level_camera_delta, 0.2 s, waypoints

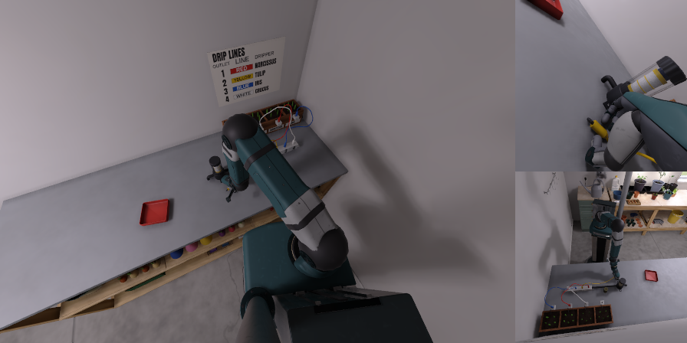R -154 885 436, 7 100 6, -72 1 69, 15, tips 17 26 106, 17 68 108, 6 43 74. Base. Camera 1742, 0 85 52, 100 0 0

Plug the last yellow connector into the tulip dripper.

R500500500500500500499t500502500i500498500m500500500 B500500500
